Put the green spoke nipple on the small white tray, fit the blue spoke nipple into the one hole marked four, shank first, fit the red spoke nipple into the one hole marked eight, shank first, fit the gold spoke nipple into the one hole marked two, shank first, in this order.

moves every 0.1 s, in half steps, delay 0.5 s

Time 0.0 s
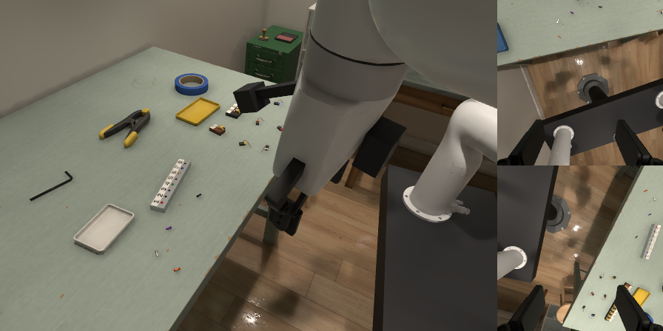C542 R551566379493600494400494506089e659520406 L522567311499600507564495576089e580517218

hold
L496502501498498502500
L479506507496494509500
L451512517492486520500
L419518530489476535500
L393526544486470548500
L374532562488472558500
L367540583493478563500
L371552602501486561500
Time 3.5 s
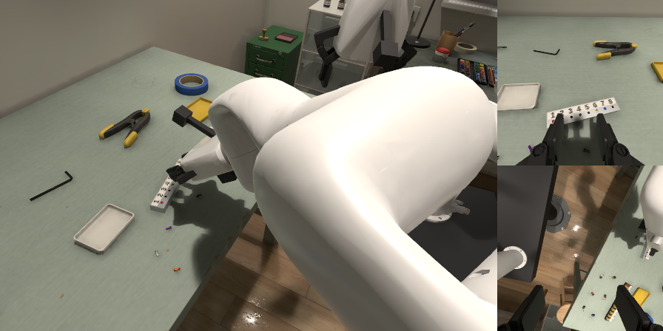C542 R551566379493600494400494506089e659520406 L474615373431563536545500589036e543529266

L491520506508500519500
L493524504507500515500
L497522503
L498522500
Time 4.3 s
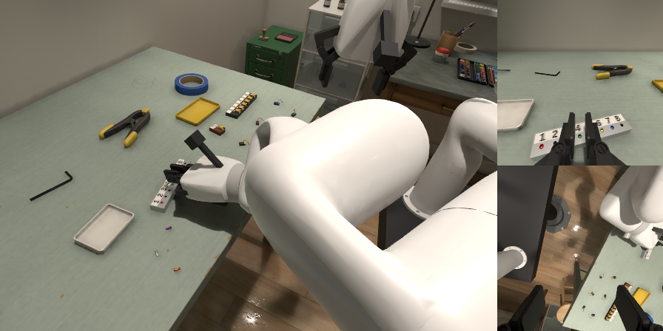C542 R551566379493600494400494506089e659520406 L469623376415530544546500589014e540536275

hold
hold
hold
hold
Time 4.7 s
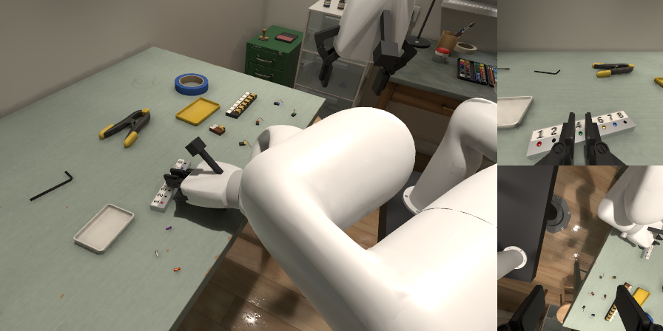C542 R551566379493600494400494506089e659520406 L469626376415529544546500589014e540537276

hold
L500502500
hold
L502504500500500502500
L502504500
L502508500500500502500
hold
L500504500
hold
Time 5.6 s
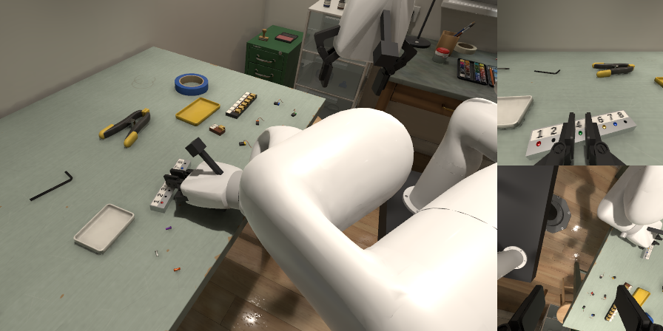C542 R551566379493600494400494506089e659520406 L469626376415529544546500589014e540537276

L500504500
hold
L500502500
hold
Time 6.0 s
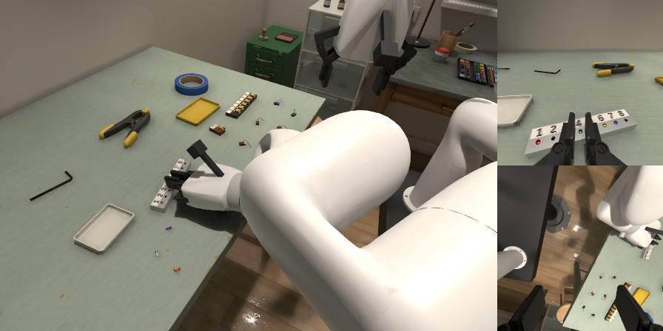C542 R551566379493600494400494506089e659520406 L469627376415528544546501589014e539538277

hold
hold
L500502500500500500494
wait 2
L500502498500500500497
hold
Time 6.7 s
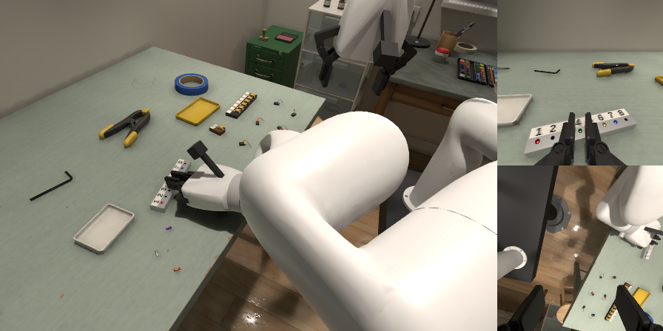C542 R551566379493600494400494506089e659520406 L469627376414528544546500589014e539538277

hold
hold
L500498498
L500494498
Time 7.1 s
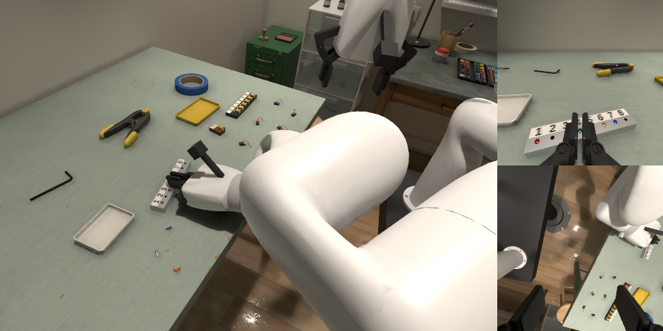C542 R551566379493600494400494506089e659520406 L469627376415527544546500589006e539538277

L500484500
L498474502
L496464501500500498500
L492462493497498497500
L480464482496496493500
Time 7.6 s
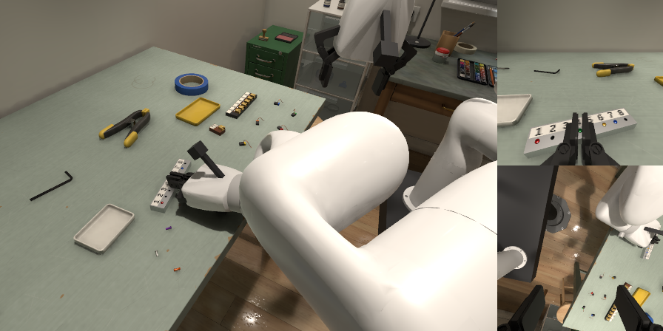C542 R551566379493600494400494506089e659520406 L469627376415527544546500589005e539538277

L470480474495494485500
L449490456493490477500
L439496448490488474500
L434502441489486470500
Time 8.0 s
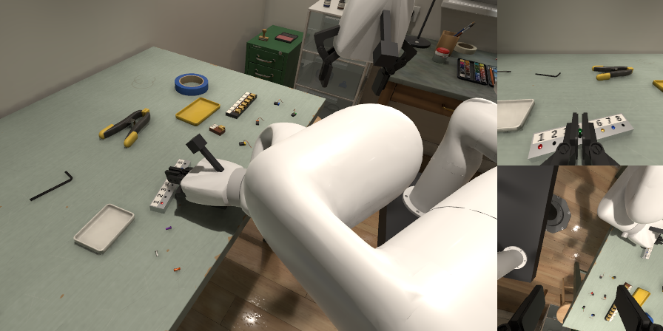C542 R551566379493600494400494506089e659520406 L469622376415528544546500589005e540536275

L432506441489486468500
L431502439489486468500
L437502444490488472500
L449504454492490473500
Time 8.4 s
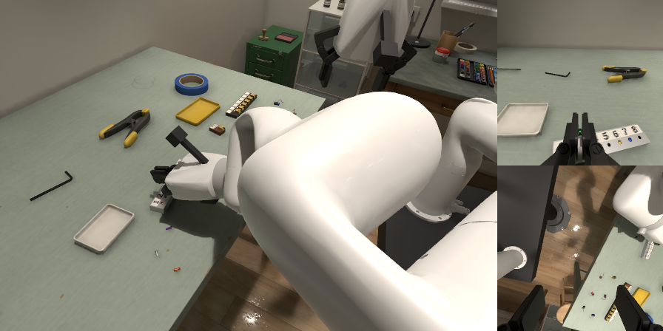C542 R551566379493600494400494506089e659520406 L461618369416540538541499591005e541533270

L454504459493492477500
L464508467494494483500
L472514473495494487500
L482518483498496490500
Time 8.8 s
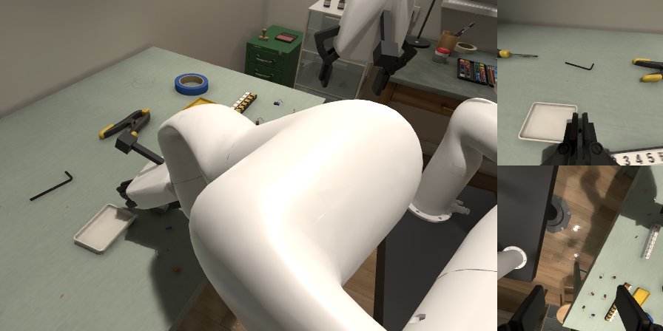C542 R551566379493600494400494506089e659520406 L448618358424559526531499595005e537533265

L490518490
L497512497
L500510500
L500504500
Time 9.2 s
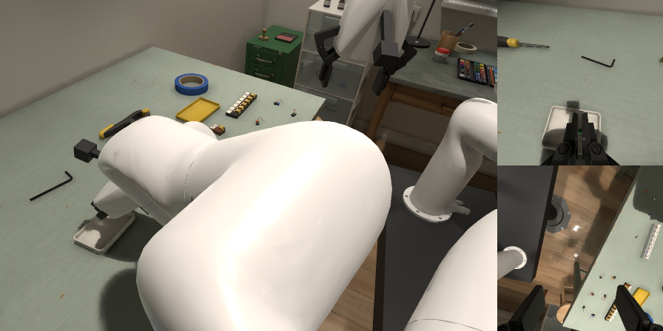C542 R551566379493600494400494506089e659520406 L439620349432572518525500597005e532535262

hold
hold
L500508500
L500516500
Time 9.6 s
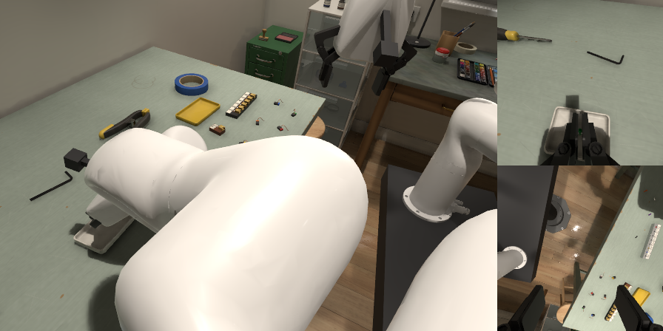C542 R551566379493600494400494506089e659520406 L438623348434573517525500597005e530536262

L500520500
L500516500
L500510500
L500512500
L500506500
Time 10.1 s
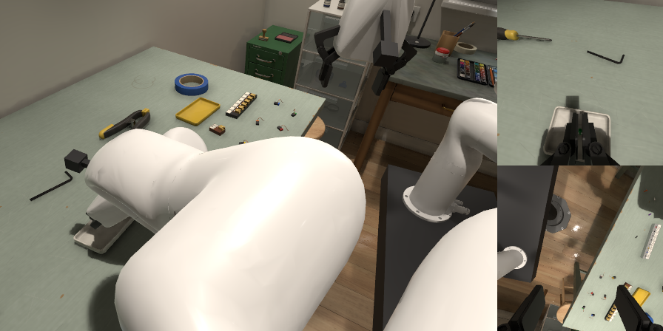C542 R551566379493600494400494506089e659520406 L438623348434573517525500597005e530536262

hold
hold
hold
L500500500500500500508
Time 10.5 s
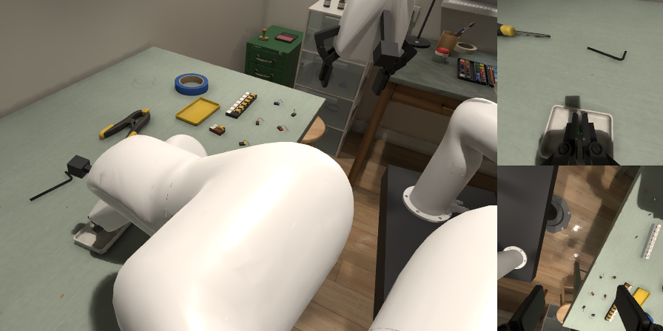C542 R551566379493600494400494506089e659520406 L438627348434573517525500597005e529538263

hold
hold
hold
L500498500
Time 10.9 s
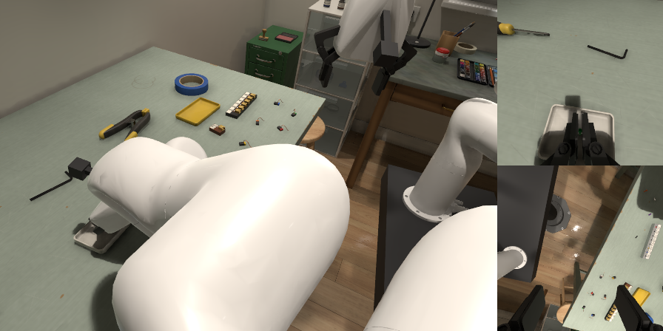C542 R551566379493600494400494506089e659520406 L438627348434573517525500597005e529538263

L500490500
L500480500
L500464502
L505456505500500502500
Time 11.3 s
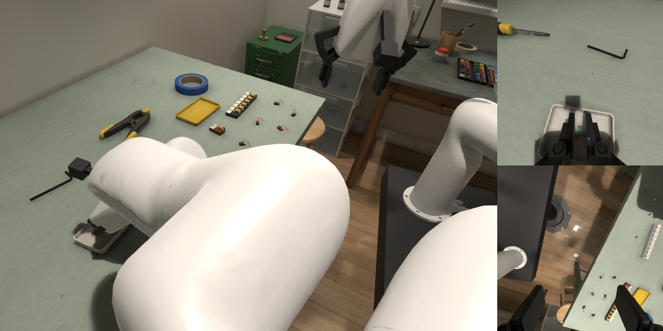C542 R551566379493600494400494506089e659520406 L438627348434573517525500597014e529538263

L514458517501502506500
L528474533504506509500
L544492552505510515500
L551500563509512523500
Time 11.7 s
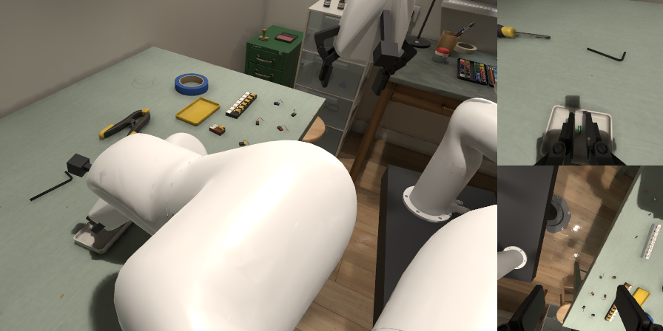C542 R551566379493600494400494506089e659520406 L438625348434573517525500597014e530537263

L564506578510516526500
L570508585510516528500
L570506587510516528500
L567506583510516528500
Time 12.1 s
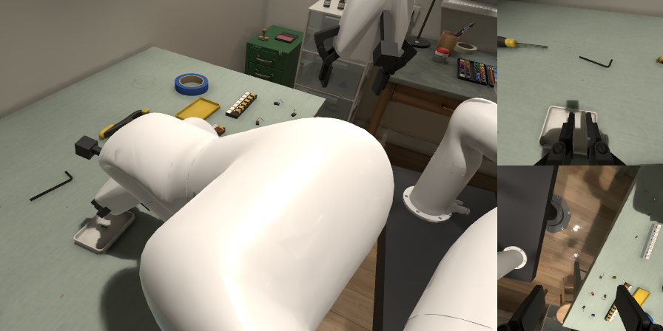C542 R551566379493600494400494506089e659520406 L442618353431569520527499596014e533534262

L561506575510514526500
L556504568511512522500
L550504559508510519500
L539504549506510517500
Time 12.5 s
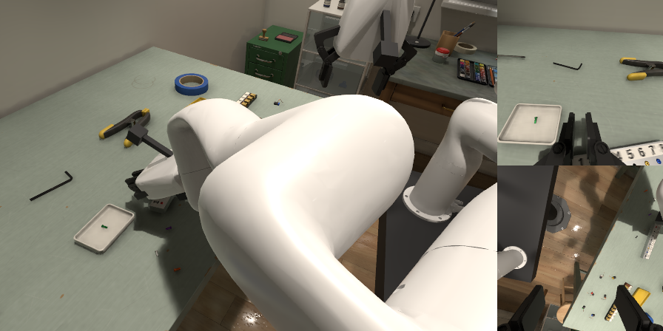C542 R551566379493600494400494506089e659520406 L454619368422554533538498593014e537534269

L531514536505508513500
L521524522504504509500
L510526510
L503520503
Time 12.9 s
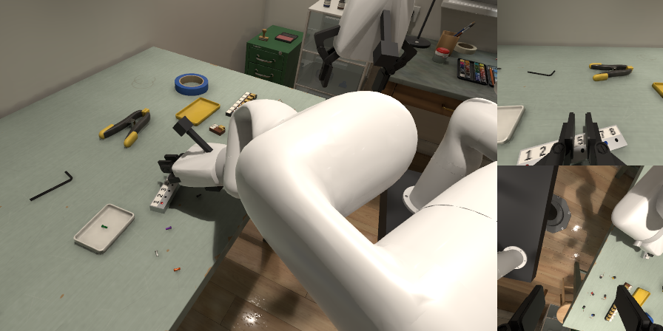C542 R551566379493600494400494506089e659520406 L467620383418538544547498588014e540537276

L498514500
L498510498
L500502500
hold
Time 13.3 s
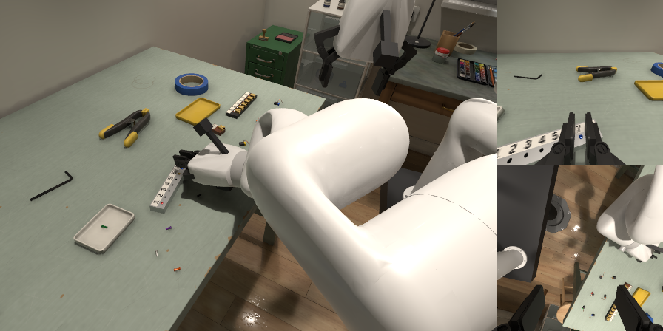C542 R551566379493600494400494506089e659520406 L472623390418529548551500586014e541541281

hold
hold
hold
hold
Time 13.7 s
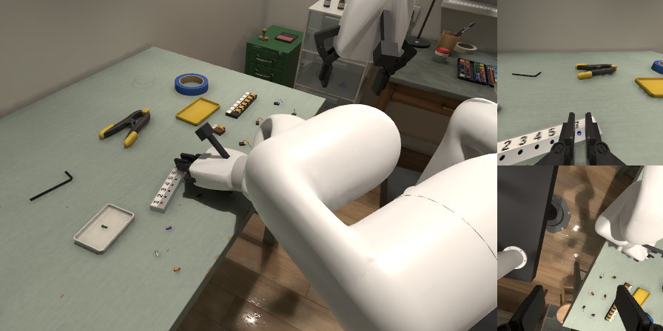C542 R551566379493600494400494506089e659520406 L472626390417529549551500586014e540543283

hold
L500502500
hold
L500504500498500498500
hold
L500502498
L500504498500500498500
L500504498
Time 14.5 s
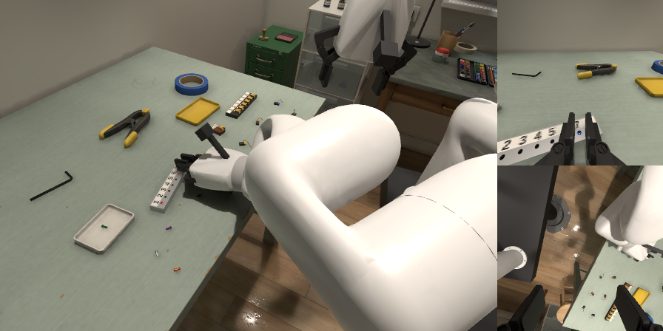C542 R551566379493600494400494506089e659520406 L472626390418529548551500586014e540543283

hold
L500502500
L500504500
hold
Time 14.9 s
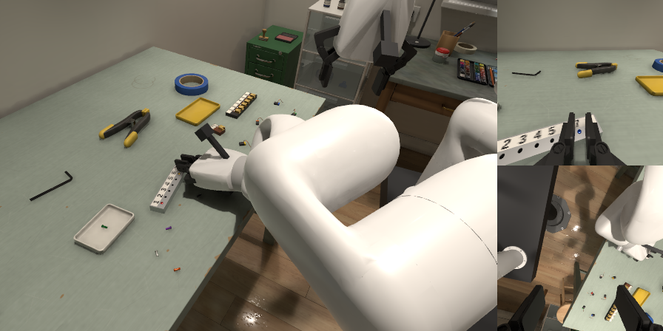C542 R551566379493600494400494506089e659520406 L472627390418530548551500586014e540543283

hold
L500502500500500500493
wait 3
L500500500
L500496500
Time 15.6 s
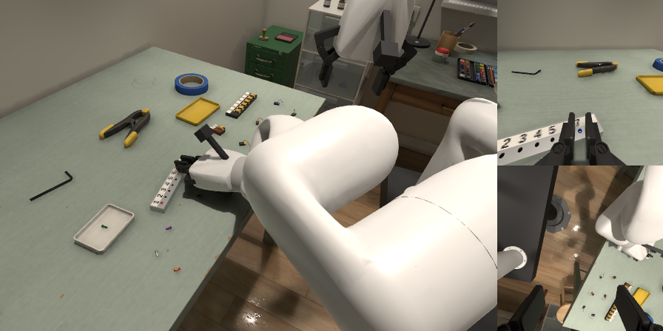C542 R551566379493600494400494506089e659520406 L472627390418531548551500586014e540543283

L500490500
L500480500
L500472498
L498468492
L496472482500498500500
L491480467500496500500
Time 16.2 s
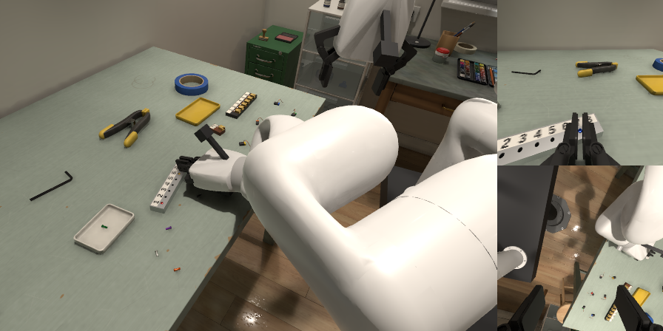C542 R551566379493600494400494506089e659520406 L472627390418531548551500586006e540543283

L490490455500494502500
L485498450500492502500
L489502457500494502500
L490506465
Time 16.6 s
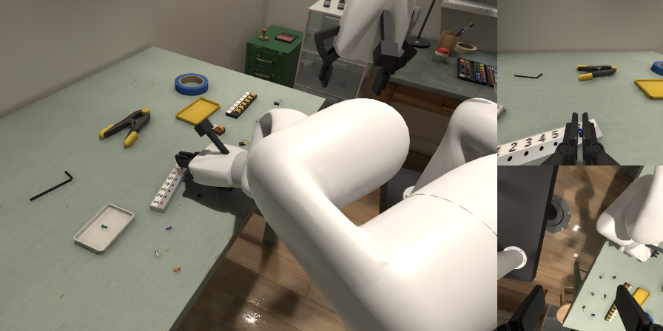C542 R551566379493600494400494506089e659520406 L472622389418531548551500586006e542539280

L495512477500498500500
L497512488
L500512498500498500500
L500512500
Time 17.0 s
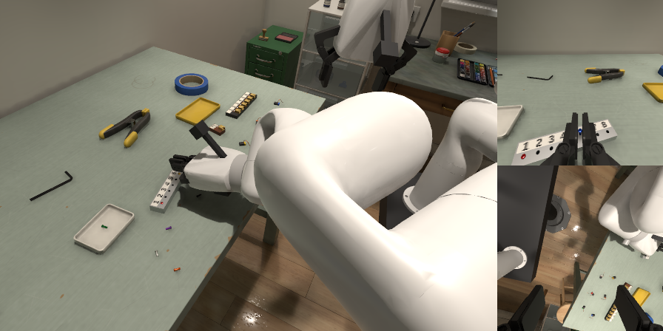C542 R551566379493600494400494506089e659520406 L470620381416530545548500588006e543536277

hold
hold
hold
hold
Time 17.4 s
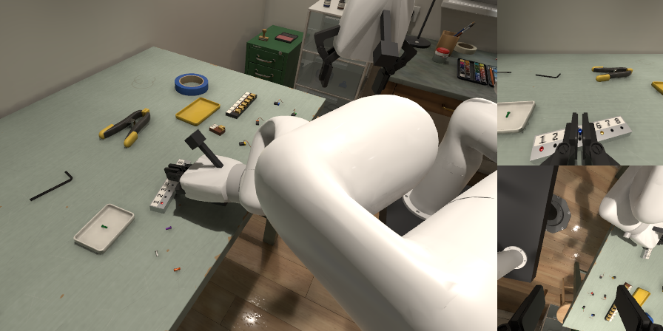C542 R551566379493600494400494506089e659520406 L469622376415530544546500589006e543535276

hold
hold
L500502500500500502500
L500506500
L502508500
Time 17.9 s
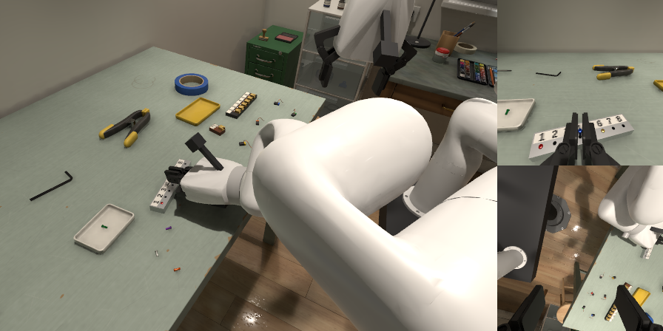C542 R551566379493600494400494506089e659520406 L469623376415530543545500589006e542536276

L502508500
L502506500498500502500
L502508500
L500506500
hold
L500504500
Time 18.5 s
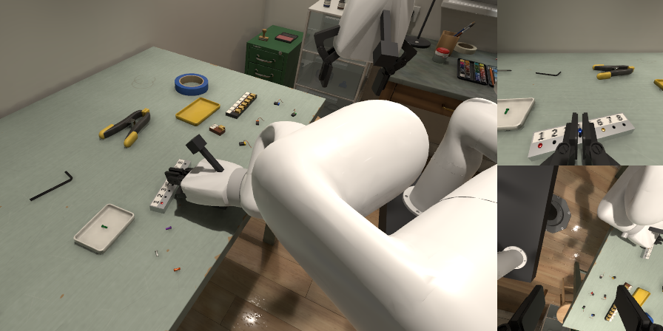C542 R551566379493600494400494506089e659520406 L469624376415529543545500589006e542536276

L500500500
hold
hold
hold
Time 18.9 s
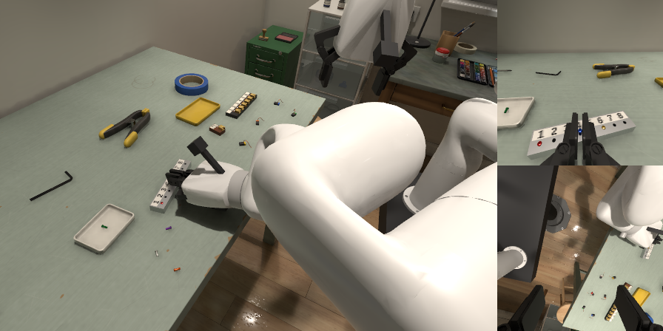C542 R551566379493600494400494506089e659520406 L469625376414528543545502589006e542537277

hold
L500502500
L500506500
L500508500
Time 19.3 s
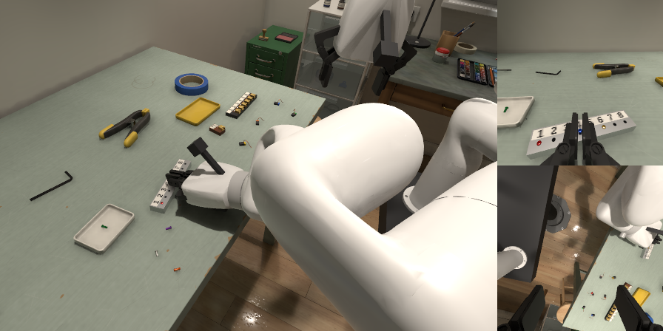C542 R551566379493600494400494506089e659520406 L469625376414528543545502589006e542537277

L500508500
hold
L500504500
L500502500
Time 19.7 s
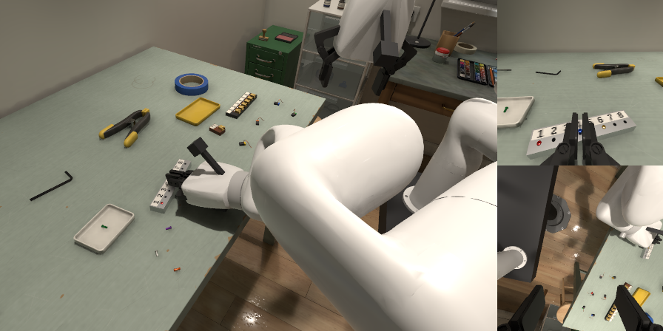C542 R551566379493600494400494506089e659520406 L469626376414528543545502589006e542537277

hold
hold
L500500500500500500508
hold
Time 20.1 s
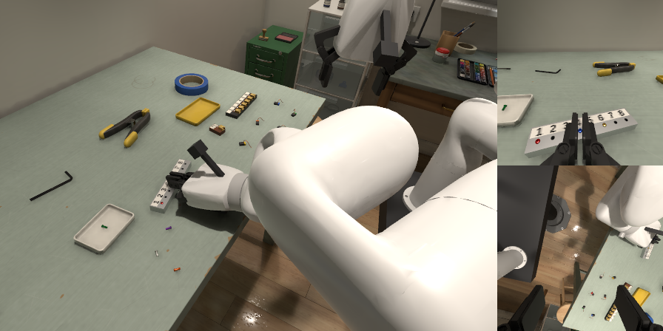C542 R551566379493600494400494506089e659520406 L469627376414528543545502589006e541537278

hold
hold
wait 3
L500492500
L500482498
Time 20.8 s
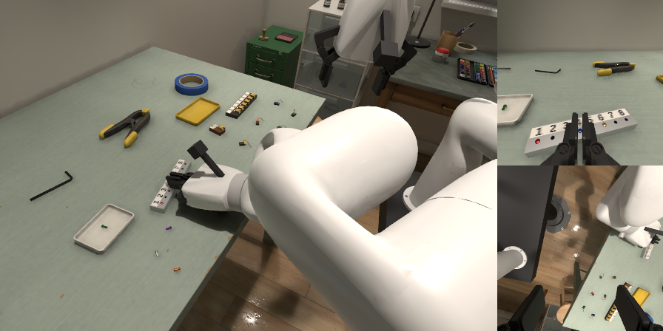C542 R551566379493600494400494506089e659520406 L469627376414528543545502589006e541538278

L497474486500498500500
L494478473500496500500
L488488456502494498500
L486498446502492498500
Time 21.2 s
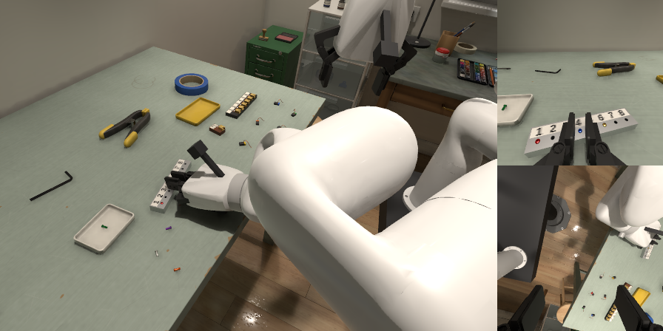C542 R551566379493600494400494506089e659520406 L469627376414528543545502589014e541538278

L484502446502492498500
L491508461
L495510477500498500500
L495516487500498500500
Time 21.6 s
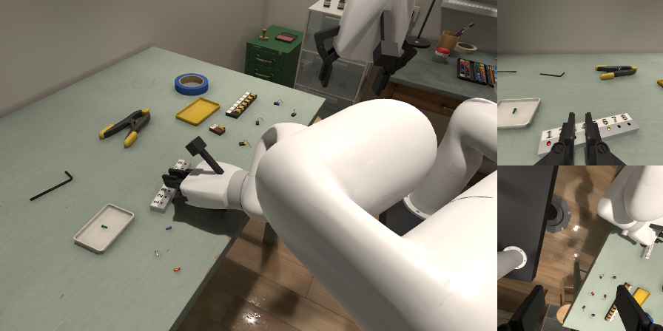C542 R551566379493600494400494506089e659520406 L468623371414528541544501590014e543534274

L500518498
L500512500
hold
L500500500
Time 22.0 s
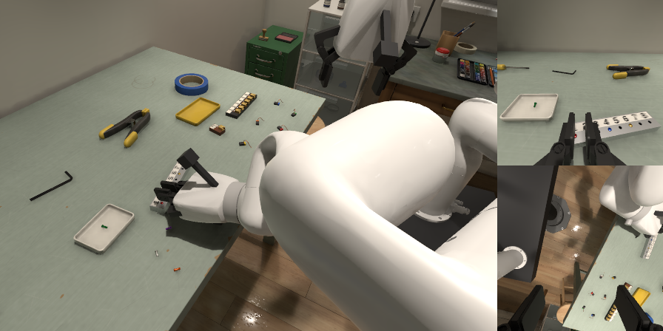C542 R551566379493600494400494506089e659520406 L466623362412529538540500592014e544531271

hold
hold
hold
hold
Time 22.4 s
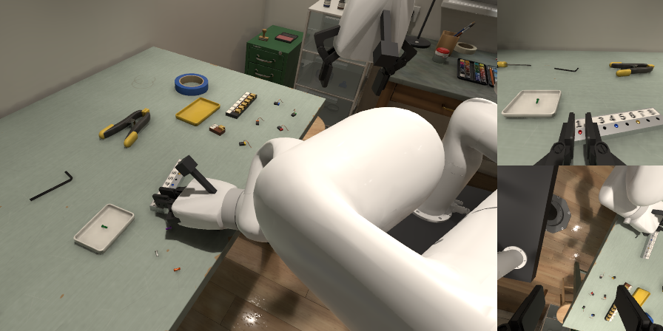C542 R551566379493600494400494506089e659520406 L466626362412529538540500592014e543532272

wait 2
L500502500
L500504500
L500504500500500502500
L500502500
L500504500
L500504500
L500504500
hold
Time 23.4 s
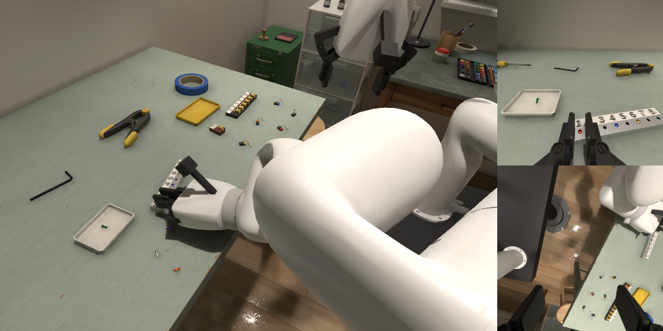C542 R551566379493600494400494506089e659520406 L466626362412529538540500592014e543533272

L500502500
hold
hold
L500502500500500500493
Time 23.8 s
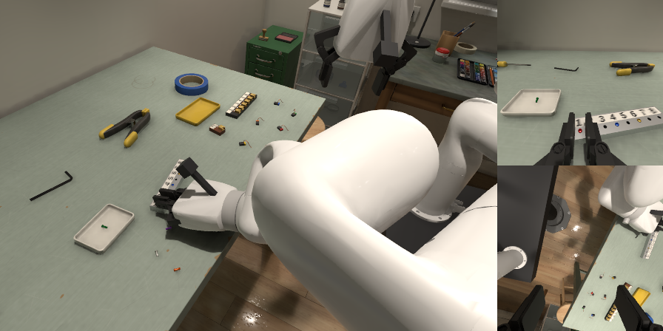C542 R551566379493600494400494506089e659520406 L466627362412528538540500592014e543533273

hold
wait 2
L500500500
L500496500
L500488500
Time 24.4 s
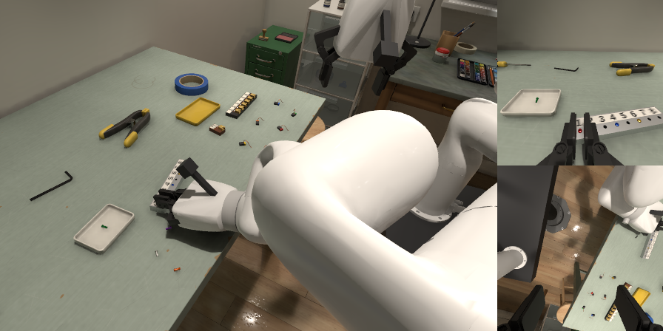C542 R551566379493600494400494506089e659520406 L466627362412528538540500592006e542533273

L500480500
L500472502
L502470508
L505470521500502500500
L509482539500506500500
L514494556500508498500
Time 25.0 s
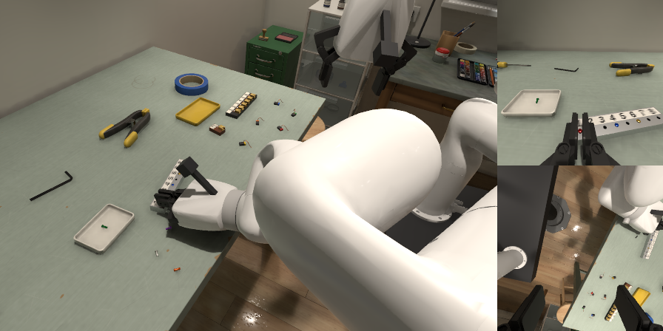C542 R551566379493600494400494506089e659520406 L466625362412528538540500592006e543532272

L518498574500510498500
L520498584500510500500
L520498582500510500500
L518500572500510500500
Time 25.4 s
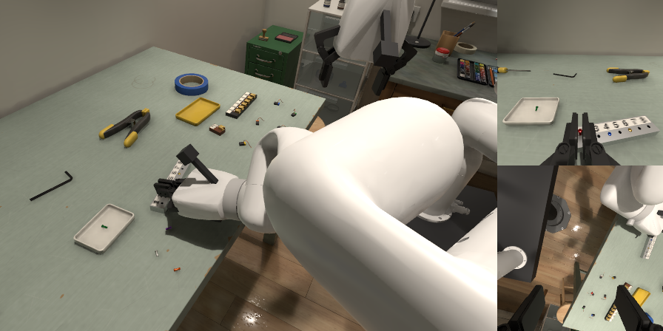C542 R551566379493600494400494506089e659520406 L466620365412528539541500591006e544531271

L514498563500508500500
L514504552500508500500
L511506541500506500500
L505508523500504500500
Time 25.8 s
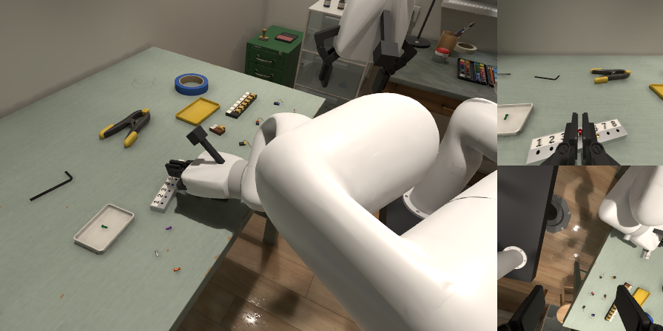C542 R551566379493600494400494506089e659520406 L470620382416529545547500588006e542536277

L505514513
L503514505
L498510500
L498504500
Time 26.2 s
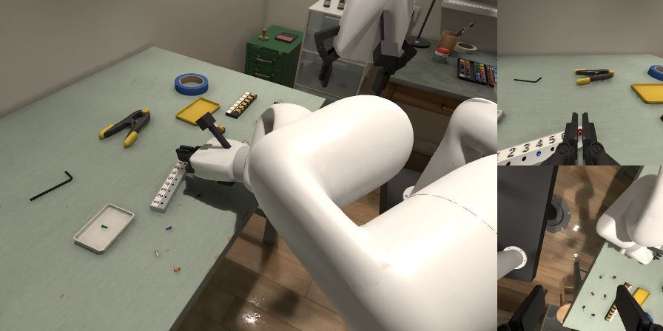C542 R551566379493600494400494506089e659520406 L473620392418529549551500586006e541540281

hold
hold
hold
hold
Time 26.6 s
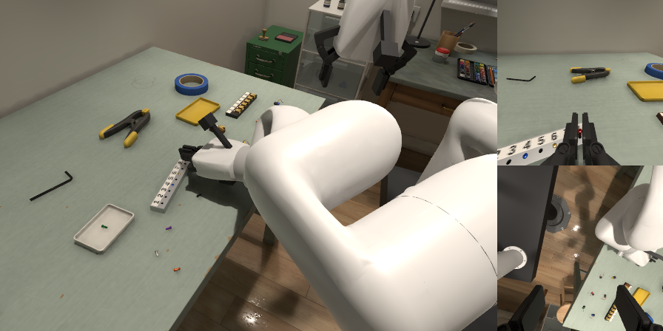C542 R551566379493600494400494506089e659520406 L474622394418529550552500585006e540543283

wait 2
L500502500
L500506500
L500508500
L500508500498500500500
L500504500
L500506500
L500506500
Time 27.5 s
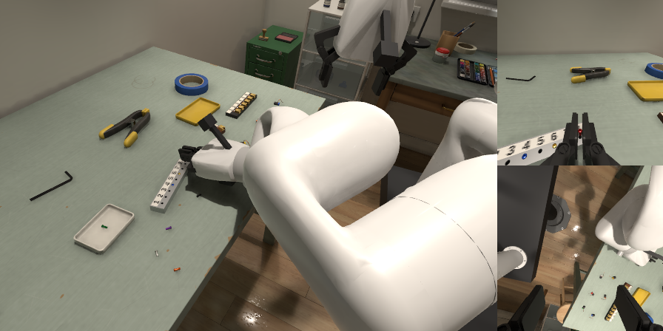C542 R551566379493600494400494506089e659520406 L473623394418529550552500585006e540543283

L500506500
hold
hold
hold
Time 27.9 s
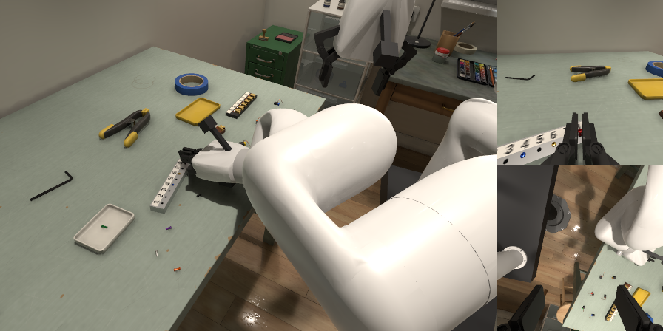C542 R551566379493600494400494506089e659520406 L473624394418529550552501585006e540544284

L500504500
L500506500
L500508500
L500506500
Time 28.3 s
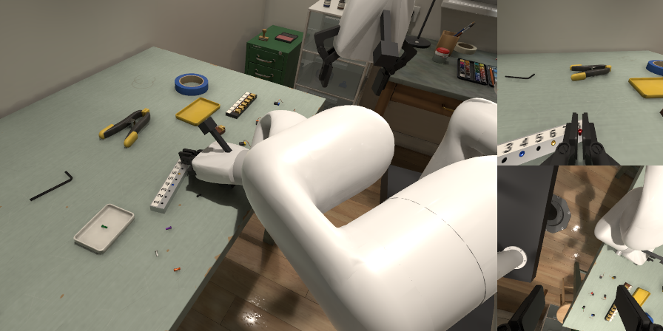C542 R551566379493600494400494506089e659520406 L473625394418529550552501585006e540544284

L500506500
hold
L500502500
hold
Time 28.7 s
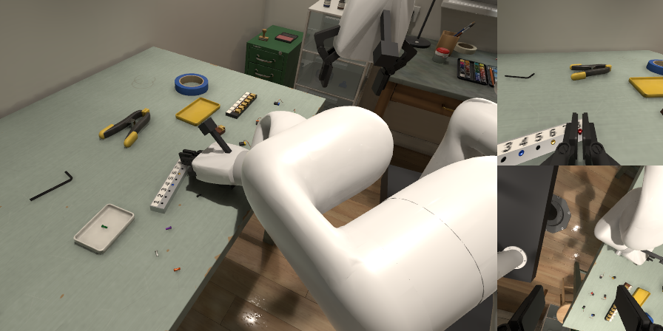C542 R551566379493600494400494506089e659520406 L473626394418529550552501585006e539545284

hold
hold
hold
hold
